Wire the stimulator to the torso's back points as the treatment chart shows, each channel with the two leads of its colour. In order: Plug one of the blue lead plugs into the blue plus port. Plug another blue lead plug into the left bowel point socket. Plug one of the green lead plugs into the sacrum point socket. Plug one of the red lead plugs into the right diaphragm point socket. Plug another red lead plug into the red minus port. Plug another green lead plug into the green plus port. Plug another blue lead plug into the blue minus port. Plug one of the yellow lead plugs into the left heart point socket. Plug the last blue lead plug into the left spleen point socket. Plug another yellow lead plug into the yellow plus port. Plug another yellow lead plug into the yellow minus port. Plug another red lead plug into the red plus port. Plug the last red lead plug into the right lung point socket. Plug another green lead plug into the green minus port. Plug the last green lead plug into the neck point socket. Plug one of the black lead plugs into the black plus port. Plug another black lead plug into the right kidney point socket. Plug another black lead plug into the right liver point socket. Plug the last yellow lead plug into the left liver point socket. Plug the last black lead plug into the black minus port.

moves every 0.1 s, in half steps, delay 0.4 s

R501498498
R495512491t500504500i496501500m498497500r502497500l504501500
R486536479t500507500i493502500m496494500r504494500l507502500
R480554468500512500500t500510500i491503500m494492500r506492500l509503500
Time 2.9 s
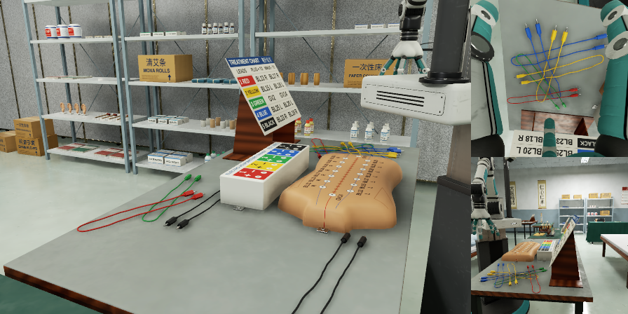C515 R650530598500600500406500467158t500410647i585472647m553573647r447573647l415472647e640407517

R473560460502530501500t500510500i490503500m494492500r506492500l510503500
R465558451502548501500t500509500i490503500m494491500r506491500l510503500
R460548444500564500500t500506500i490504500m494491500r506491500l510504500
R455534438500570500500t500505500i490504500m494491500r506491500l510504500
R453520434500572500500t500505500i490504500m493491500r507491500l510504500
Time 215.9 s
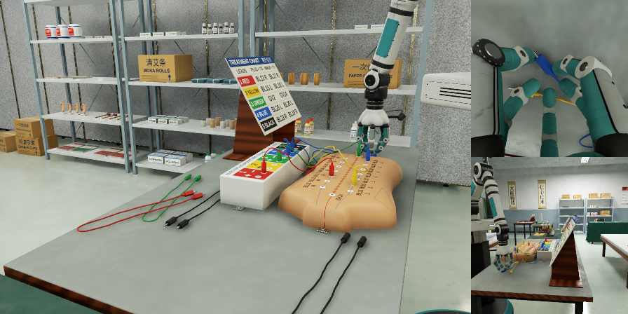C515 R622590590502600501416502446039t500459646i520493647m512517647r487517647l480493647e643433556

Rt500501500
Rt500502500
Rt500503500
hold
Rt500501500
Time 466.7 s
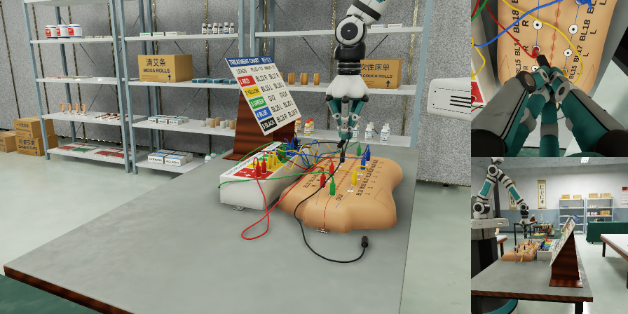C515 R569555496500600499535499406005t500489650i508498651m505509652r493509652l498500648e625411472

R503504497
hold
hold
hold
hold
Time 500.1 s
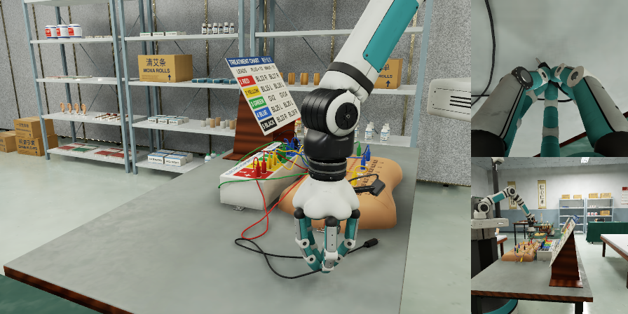C515 R534585391500600500440500420016t500490648i510497647m514520644r494513651l490498648e595445421

Ri491500496m510513505
Ri487500494m510514504
Ri485501492m510514503
Ri484501491m510514502
Ri492501495m510514501
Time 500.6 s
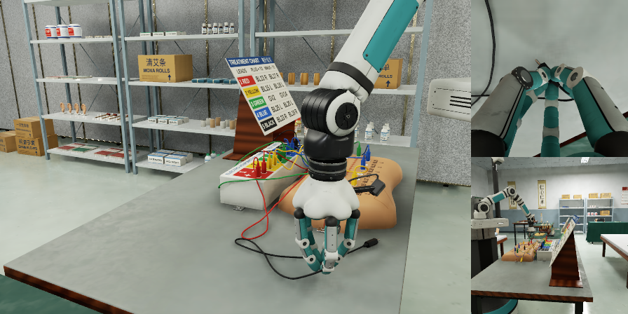C515 R534585391500600500440500420019t500490648i511498648m517523646r494513651l490498648e595445421

Ri496501498m510514500
Ri497501498m509513499
Ri497501499m508512498
Ri496501498m507511497
Ri493502496m507510496
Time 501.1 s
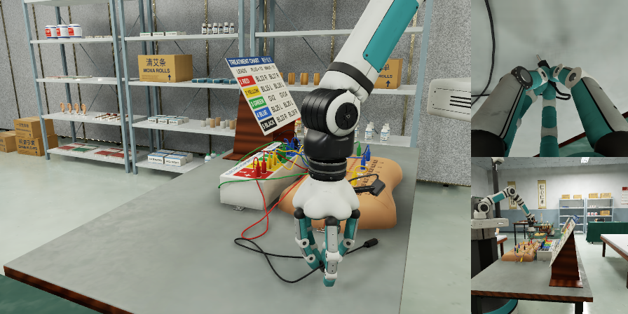C515 R534585391500600500440500420039t500489648i510497648m534547651r492510650l490497648e595445421

Ri490503494m497496499
Ri488503493m490486502
Ri486504491m496494503
Ri485504490m496494503
Ri485504491m496494503
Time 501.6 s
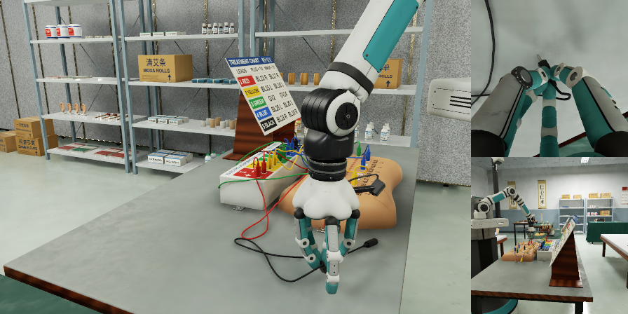C515 R534585391500600500440500420050t500489648i511497648m544562648r492510650l490498648e595445421

Rm496494503
Ri486503492m495493503
Ri486502492m494492502
Rm493490501
hold
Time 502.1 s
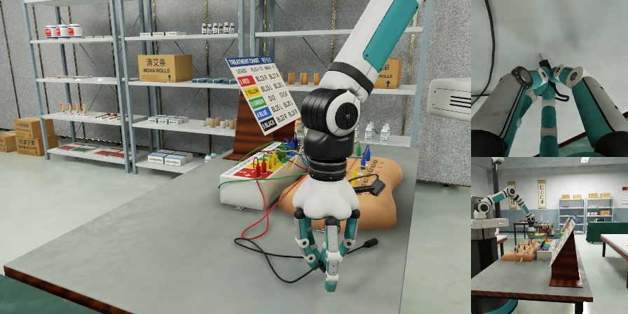C515 R534585391500600500440500420040t500490648i509497647m536550652r491510650l489498648e595445421

hold
Ri497500499m503504498
Ri496501499m489486497
Ri494501497m493490499
Ri490502495m494492500
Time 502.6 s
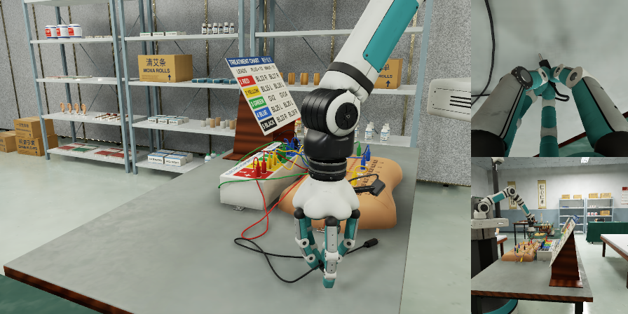C515 R534585391500600500440500420032t500490648i509497647m528539654r491510650l489498648e595445421

Ri488503493m495493500
Ri486503492m494492500
Ri485503491m494491499
Ri485503491m493490498
hold
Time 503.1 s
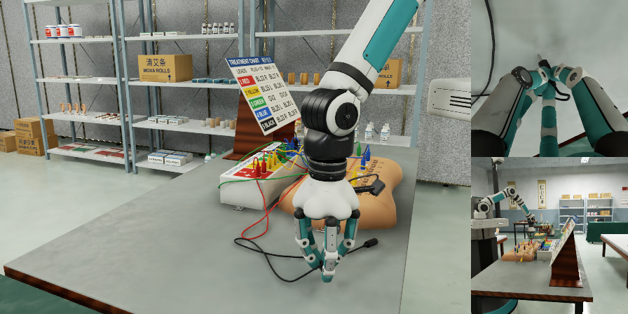C515 R534585391500600500440500420023t500489648i510497648m521529653r492509650l489498648e595445421

hold
R502494501i498500499m491488495r505495497
R502492501m491487496
R502492501m491488498
R500492503t500508496i490503495m491488495r510489493l510502495
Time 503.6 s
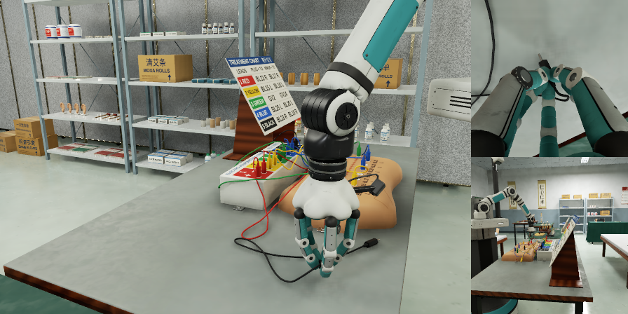C515 R534585391500600500440500420014t500489648i509497648m513518651r491509650l489498648e595445421

R500490503t500519488i475508482m484479480r520476481l524507483
R503488503t500528479i463512468m477469464r527465466l535512469
R503484503t500531476i461512463m476468459r529463460l538513463
R502480501t500528478m476469463
R500476500l537512464
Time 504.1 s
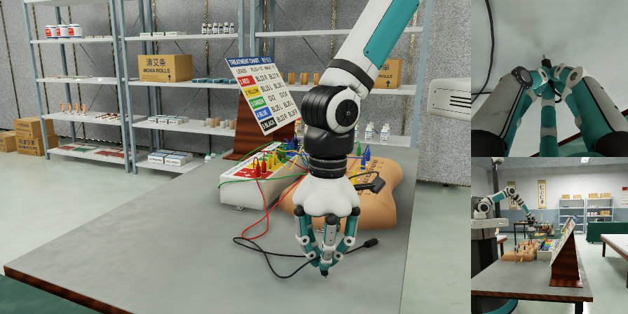C515 R534583392500600500440500420003t500491648i509498647m506508650r493507649l492497647e596444421

R502470501
R502456507i464512465
R501440514
R502420520
R503404525r529464459
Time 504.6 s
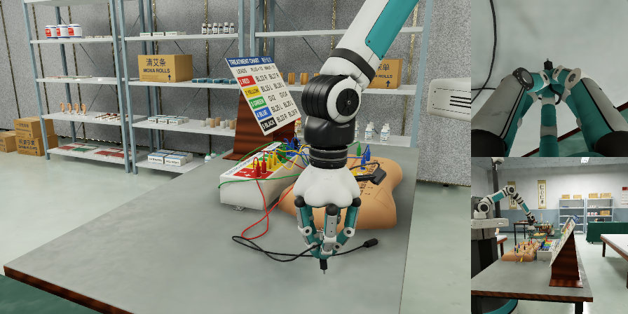C515 R534577392500600500440500420000t500494646i507498646m505507647r493505650l493497646e598440422

R507402539500494500500
R511412556500486500500
R519432575501478498500
R525450590501474498500
R527464597500474500500
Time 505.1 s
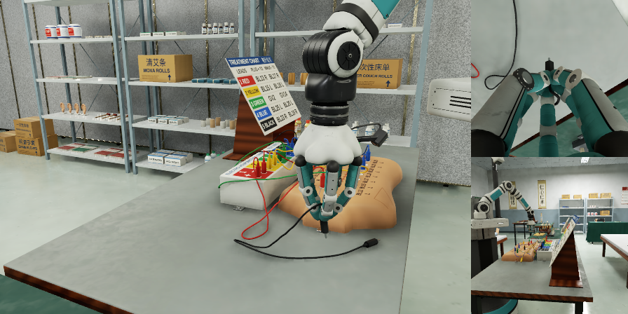C515 R535558396500600500440500420000t500494646i507499646m505507647r493505650l493497646e607426429

R527474600500474500500i464510465
R529482601501472498500
R528486602503472500500
R528490602502472501500
R528492602500474500500
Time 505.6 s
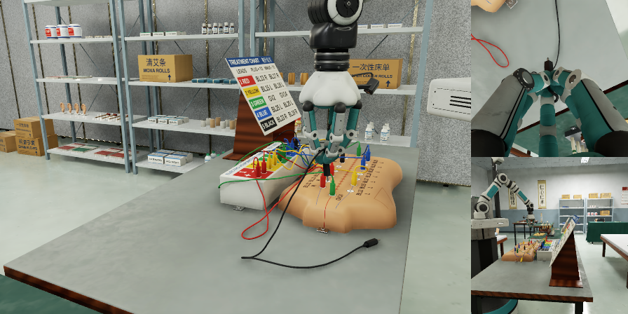C515 R540543419500600499459499409000t500495645i507500646m504508647r492506650l491498647e617415442

R526494604501474498500
R526498604503472500500
R528502602503472500500
R533504599502472501500
R540506597500474500500
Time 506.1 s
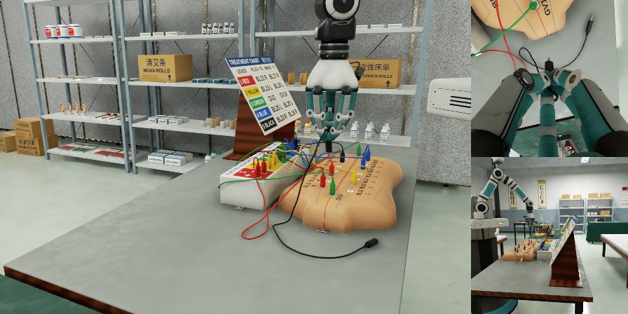C515 R548540450500600499486499401000t500495645i507500646m503508647r492506650l492497647e625410453

R545510596501474498500l537513464
R551514593503472500500
R552520588502472501500
R551536580503472500500
R545554568503472500500
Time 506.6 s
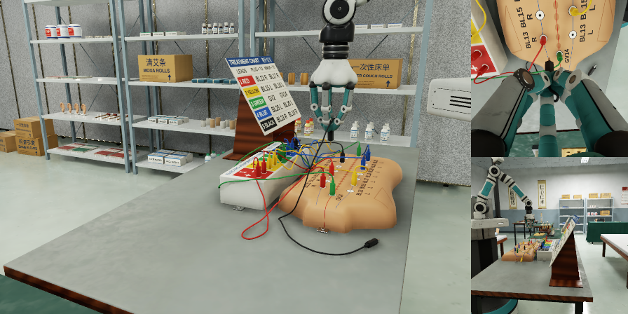C515 R556542474500600499510499400000t500495645i507501646m503509647r492505650l492497647e629408463

R530568545501474498500
R517574524500476500500
R508562509502480501500
R504544501502488501500
R504522498502494501500
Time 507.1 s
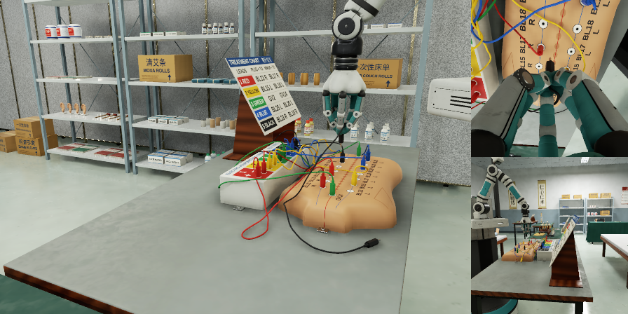C515 R569552496500600499535500407000t500495645i507501646m502509647r491505650l493497646e626411472

hold
hold
R501498498
hold
hold
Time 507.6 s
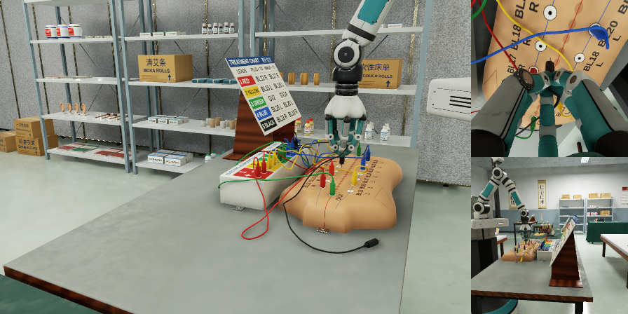C515 R570565498500600500547500412001t500495645i507502646m501510647r491506651l492496647e619416476

R503498497
hold
hold
hold
R497498503
R494500508
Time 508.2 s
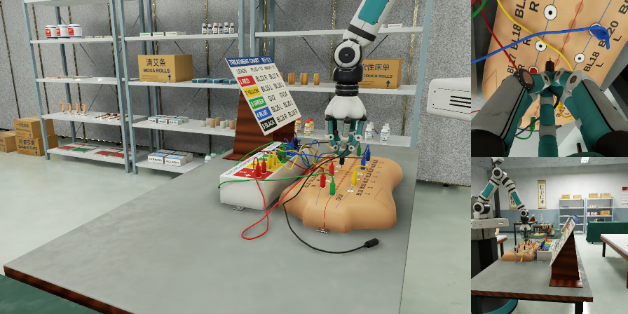C515 R570565498500600500547500412001t500495645i507502646m501510647r491506651l491496647e619416476

R492504509
R492506509
R494506511
R495508509
R496504505
hold
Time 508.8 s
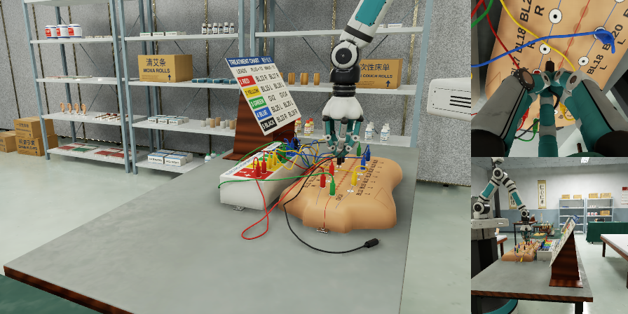C515 R568566500500600500547500412001t500495645i507502646m501510647r491506651l491496647e617417477

R503498500
hold
hold
Rt500521484i468506473m484471472r528470468l531512472
R503498500t500518487i472505478m486474476r526473473l528511477
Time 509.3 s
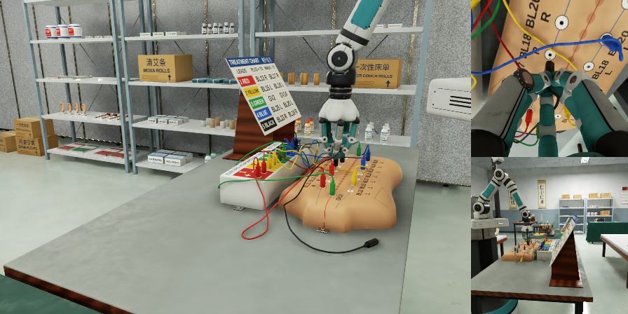C515 R567567501500600500547500412000t500495645i507502646m501510647r491504650l493496647e616418478

R503500503
hold
R503500503
R503502500l530511476
R501504496
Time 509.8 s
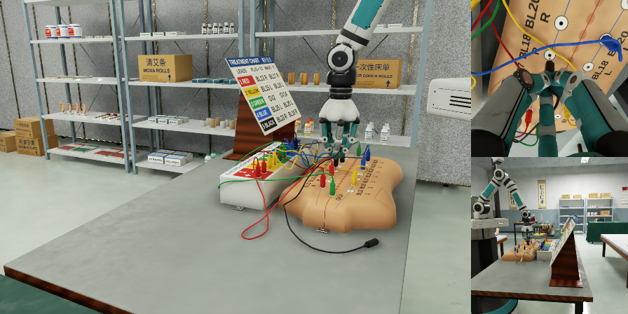C515 R567568502500600500547500412001t500495645i507502646m501510647r490505651l491496647e616418478

R501506496
R503508500
R503506505
R505504509t500520486i470505476m486472475r528470470l531512474
R507504513t500522483i467506472m484469470r530467465l534513469
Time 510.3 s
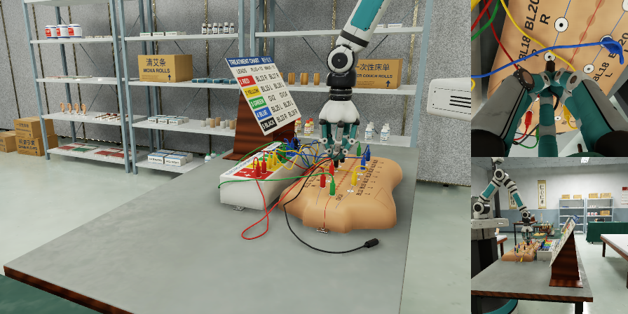C515 R567569502500600500547500412002t500495645i507502646m501510647r490505651l491496647e615419479

R507502513t500524481i465507468m482467466r531465460l537514465
R507506511t500526479i464508465m481466464r532464457l538514463
R506512505
R504514501i464507466
R504518501i465506467r532466459l538516463
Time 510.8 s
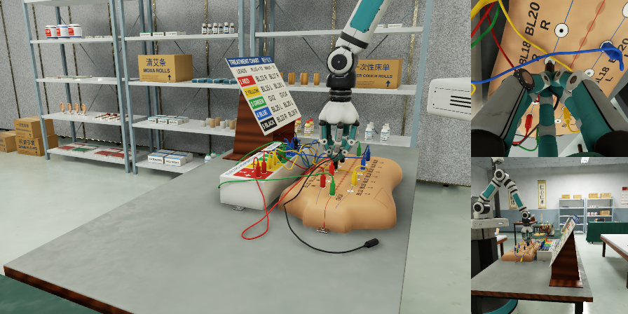C515 R567569504499600500547500412001t500495645i507502646m501510647r490505651l491496647e615420480

R504520501t500524480i470504471m488467468
hold
hold
R506508502t500523481i471505473m487468469r532467461l537516464
R506500502t500513489i483502485m494476481r523479476l526512478
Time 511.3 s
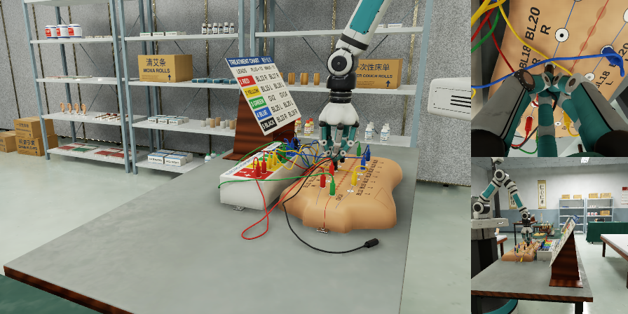C515 R567570504499600500547500412001t500496645i502505642m495510644r489503650l491494648e614420481

R504498501t500495499i504495499m506493496r507501494l505505493
Rt500485502i516492504m514505502r498511497l491501499
Rt500484503i518491505m515506503r498512497l491501500
Rt500485504i518490506m514508504r497513498
Rt500495501i507495502m508504502r499511499l497501500
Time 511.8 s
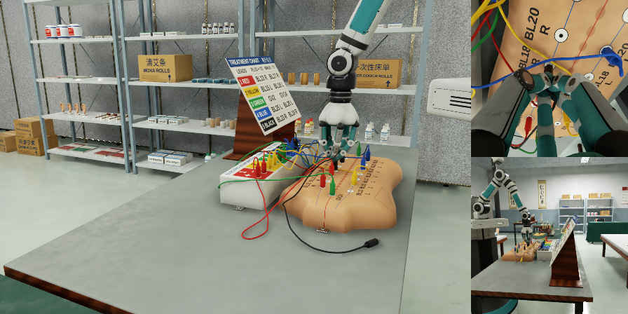C515 R568571505499600499547500412003t500494643i504503641m496510643r488503648l490492646e615420481

Ri501498501m504500501r501505501
Rt500502500i498500500m501499500
Rr501499501
hold
Ri499500500r501498500
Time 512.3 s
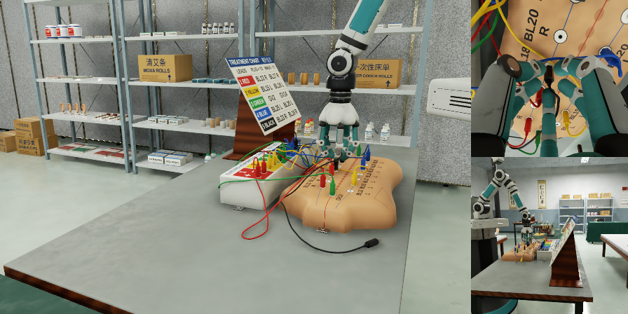C515 R568570505500600500547500412025t500480647i520494647m512516647r488518645l482494646e615420481

R504500498
R503506497r500499500
R502512494
R502514494
R503514497
R501510498
hold
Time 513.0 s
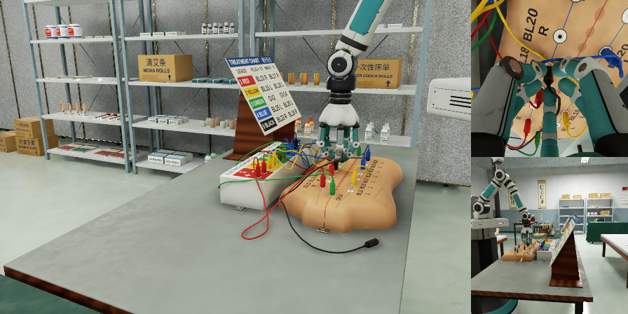C515 R568572504500600500547500412022t500481647i518494647m512516647r489515646l482494646e614421481

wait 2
Rt500502500i497501500m498498500r501499501l501500501
Rt500505500i495502500m497496500r502496501l504501501
Rt500505500i495502500m497496500r503496500l504501500
Rt500505500i494502500m497495500r504495500l506502500
Rt500505499i494502499m496495499r504495499l506502499
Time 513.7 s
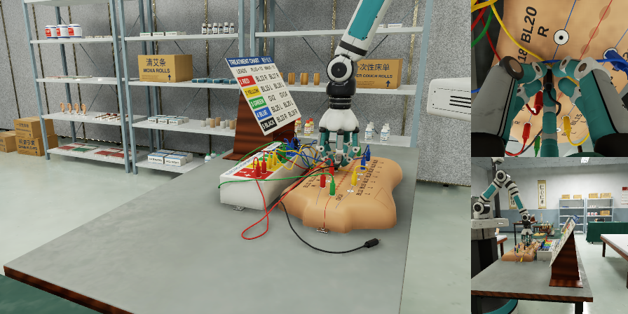C515 R568574504500600500547500412022t500482647i518494647m511515647r489515646l482494646e612422482

Rt500504500i494502500m496495500r504495500l506502500
Rt500502499i497501499m498498499r502497499l503501499
Rt500514492i481506488m489484488r512484488l519506488
Rt500525483i467511473m480473474r521472473l533511474
Rt500531477i461513463m476467464r525466463l539513463
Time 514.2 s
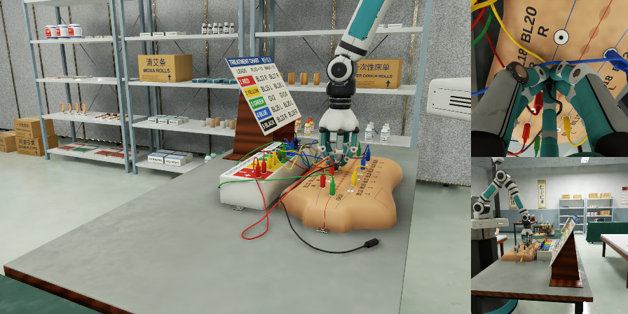C515 R568574504500600500547500412011t500487647i512496648m508511647r492511648l487496648e612422482

Rt500527481i464512469m478470470r522469469l536512469
Rt500521486i470509477m482475477r519474477l529509477
hold
hold
hold
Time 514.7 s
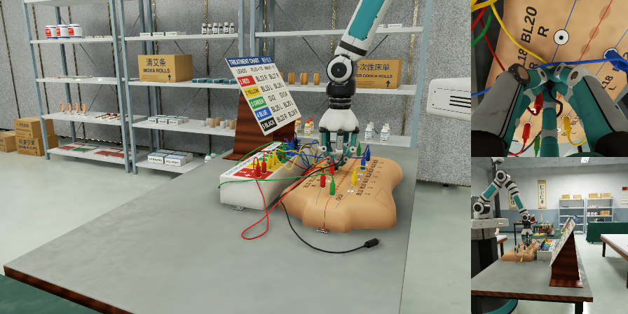C515 R568574504500600500547500412006t500489646i510497647m507509647r493509647l489497647e612422482

hold
hold
R503502500
R503504500
R503508500t500523484i468510474m480474475r520473474l531510475
R503512500t500525482i465511470m479471471r522471470l534511471
R503512500t500528480i463512466m477469467r523468466l537512467
R503512500t500529478i461512464m476468465r524467464l538512465
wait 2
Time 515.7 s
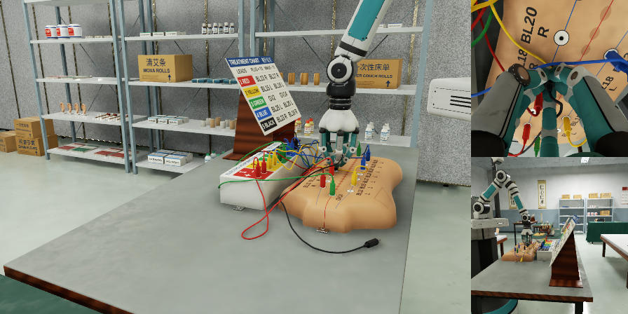C515 R568575504500600500547500412007t500489646i510497647m507509647r493509647l489497647e611423482

R504504498t500528479i463512465m477469466r523468465l537512466
R504500498t500518486i473508477m483478478r517477477l526508478
Rt500500496i495501493m496496493r504495493l505502493
Rt500489500i510496499m505508499r494508499l490497499
Rt500488501i512496500m507510501r493510500l488497500
Rt500488502i513496501m507511502r493511501l488497501
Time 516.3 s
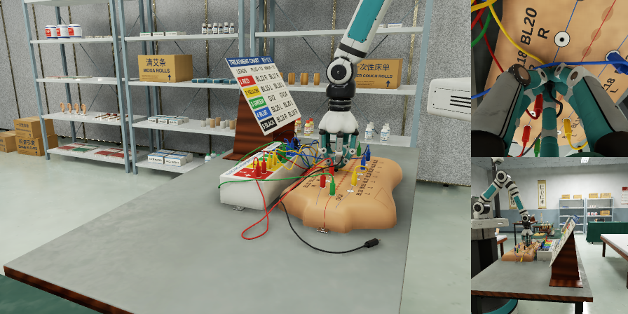C515 R567576504500600500547500412006t500489646i510497647m507509647r493509647l489497647e611423482

R501496498t500495501i507498502m504506502r496507502l493498502
R501496498t500499500i502500501m501502500r499502501l498499501
R501492498t500502499m499499499
R503486497t500505498i495502497m496494497r504495497l506502497
R501480496t500508497i490503495m493491495r507491495l510503495
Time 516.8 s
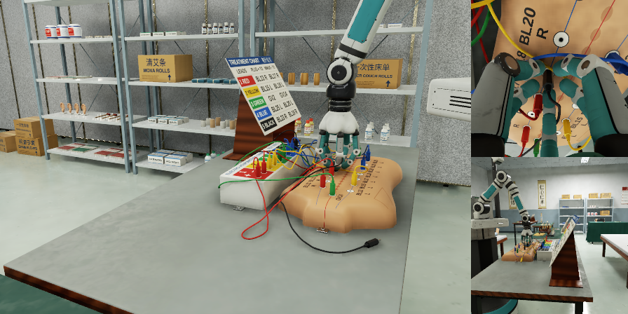C515 R568576504500600500547500412032t500476647i523492646m514519647r486519646l477493646e611423482

R501476496t500508497i490503495m493491495r507491495l511503495
R503470497t500505498m496494497r504494497l507502497
R501462498t500494503i507498504m505507504r495506504l493498504
R501456498
R503450497m507509505
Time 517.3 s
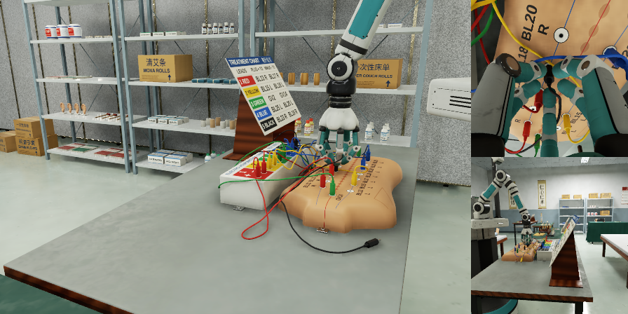C515 R568572503500600500547500412012t500484643i514495642m508511642r492511642l486495642e613421481

R504446498
R503446500m501501500
R503466500r500501500
hold
hold
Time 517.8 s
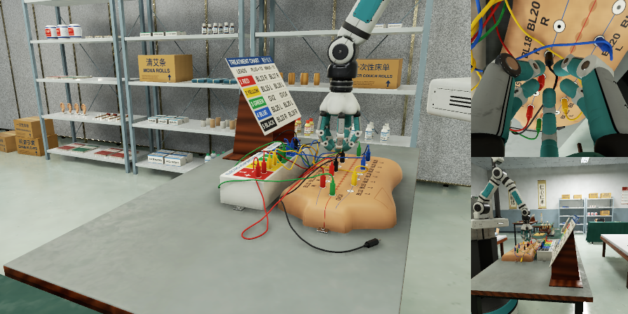C515 R568560503500600500547500412029t500478647i521493646m514519647r487518647l479493646e621414477

hold
R507480513t500502500i498500500m499499500r501498500l502500500
R513464531500502500500t500502499i498501499r502498499l502501499
R526468560500510500500t500506497i492503496m495494497r505493496l508503496
R537482587500518500500t500501500i499500500m499499500r500499500l501500500
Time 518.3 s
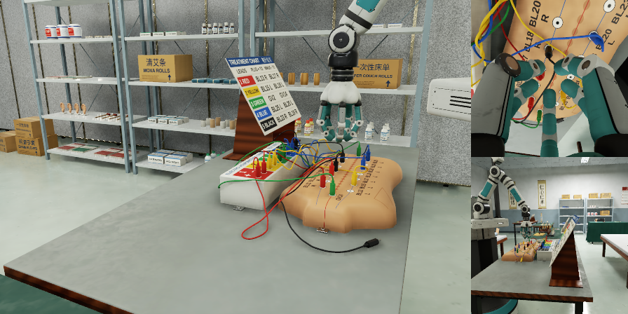C515 R568556503500600500547500412030t500477647i521493647m514519646r487518647l478493647e624413475

R545494603500526500500t500499501
R545498609501534498500i503499502r498503502l497499502
R547498610501536498500
R547498610500536500500
R547500610500538500500
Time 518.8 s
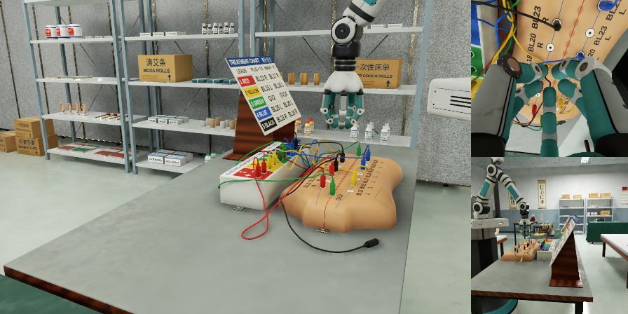C515 R576550525500600499532499405024t500480646i519494646m512516646r488516646l481494646e630412481

R545502609501538498500
R545518603496536499500
R540540594489536501500
R528574567485536503500
R517598537485536503500
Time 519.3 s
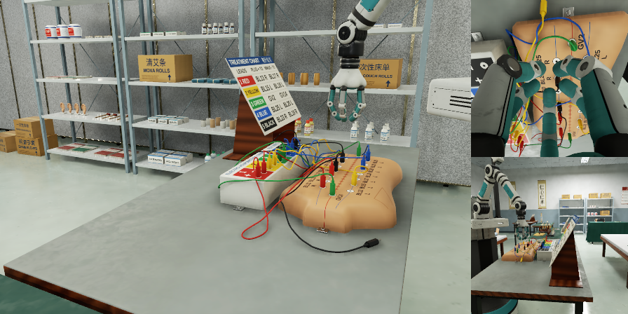C515 R587551553500600499501499400025t500479647i519494646m512517646r488517646l481494646e632417496

R508598512486536504500
R504584501487534507500
R503562500487526507500
R504544501487516507500
R503522500
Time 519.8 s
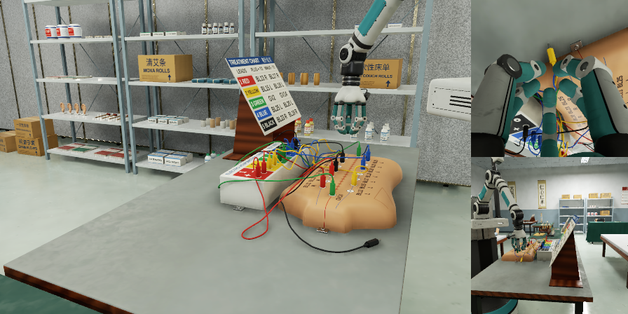C515 R593571568495599485467484407026t500479647i519494646m512517646r488517646l480494646e630435516

R503506497497502503500
hold
hold
Rm505507500r495507500
hold
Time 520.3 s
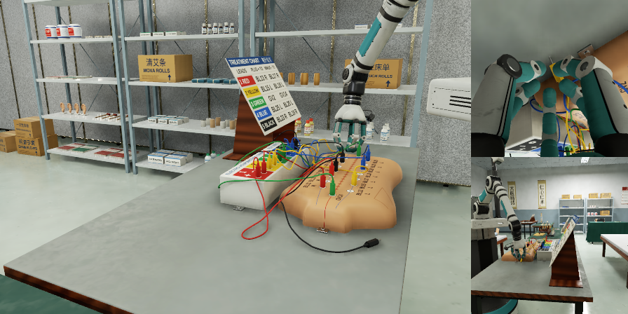C515 R593582568488597477456474414026t500479647i519494646m512517646r488517646l480494646e630444523

Rm505507500r495507500
Rt500501500m503504501
hold
hold
hold
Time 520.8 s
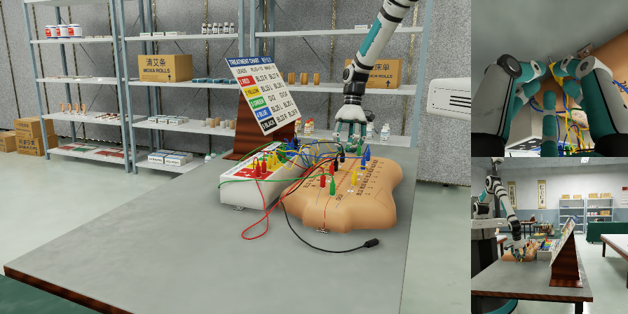C515 R593582568488597477456474414035t500479647i519494646m516523646r484523646l480494646e630444523

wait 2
R504516498
R507534495
R505538494
R501530496
R498520496
R500512497
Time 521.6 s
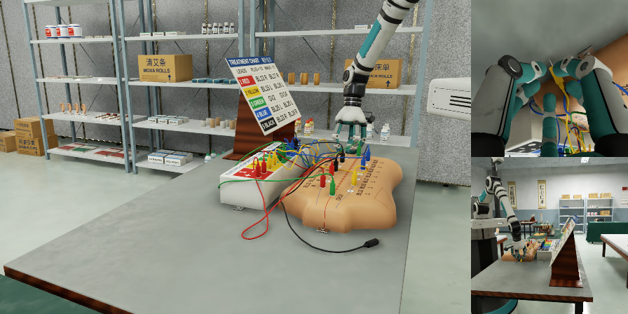C515 R593586567488596477456474414038t500480647i519494646m518525647r482525646l480494646e630446524

R501506498
hold
hold
hold
Rm496494501r504494501
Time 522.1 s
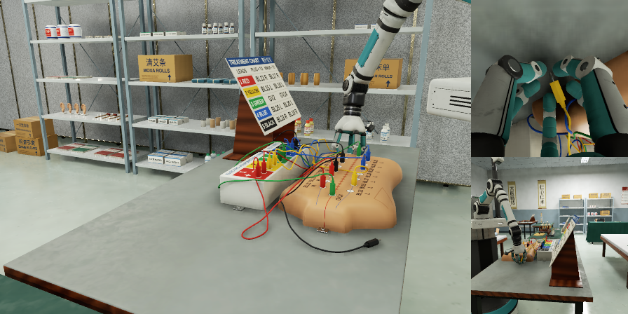C515 R593592567488596477456474414038t500480647i519494646m518525647r482525646l480494646e629450526

hold
Rm495494500r504494501
Rm495493499r505493499
Rr504495499
Rm495494498r506494498
Rm494493497r508493497
Rm492494496r509492496
